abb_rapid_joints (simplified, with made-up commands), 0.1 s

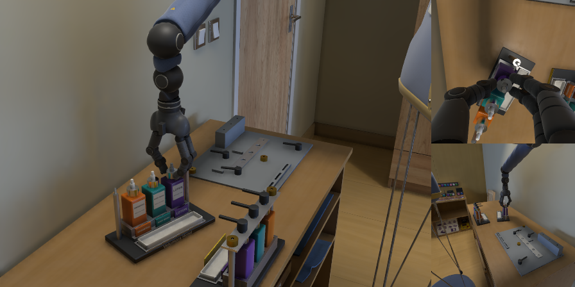R joints 90 33 -113 97 -67 -3 1, 762 -173 161, 0 0 -100, -89 45 0, 23, tips 0 -23 177, 15 22 178, -15 23 178. Torso joints 881. Base. Camera 705 1090 841, -5 -90 -43, -100 5 1
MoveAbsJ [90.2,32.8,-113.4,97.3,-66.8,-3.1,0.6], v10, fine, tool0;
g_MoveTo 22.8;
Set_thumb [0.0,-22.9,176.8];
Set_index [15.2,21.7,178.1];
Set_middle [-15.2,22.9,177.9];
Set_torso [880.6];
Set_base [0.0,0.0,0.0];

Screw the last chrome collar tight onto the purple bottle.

MoveAbsJ [87.9,33.7,-110.0,97.3,-69.0,-5.2,23.8], v150, fine, tool0;
g_MoveTo 6.8;
Set_thumb [0.0,-12.5,173.2];
Set_index [15.2,15.0,176.4];
Set_middle [-15.2,16.3,176.1];
Set_torso [881.8];
